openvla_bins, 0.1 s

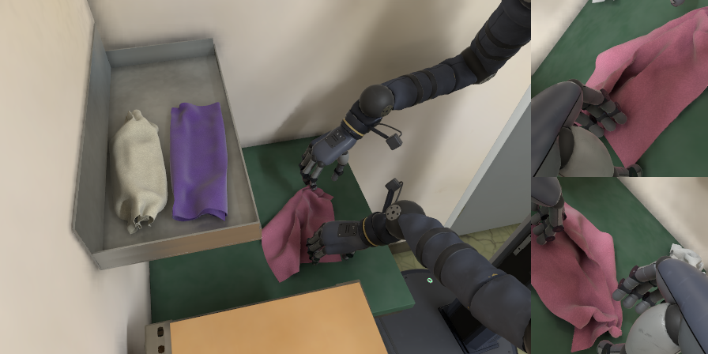R 142 8 967, -5 68 74, -90 28 -32, 46, tips 14 16 124, 21 77 125, 4 77 125, -13 78 122, -28 80 110. L 150 168 905, -4 64 77, 97 22 -13, 47, tips 14 -15 124, 21 -77 126, 4 -78 126, -13 -77 122, -28 -79 110. Camera 818, -1 -64 -76

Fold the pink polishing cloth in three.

128 128 128 128 128 128 122 128 128 128 128 128 128 128 128 128 128 128 128 128 128 128 127 128 128 128 128 128 71 129 121 126 127 131 127 128 130 127 128 128 128 128 128 128
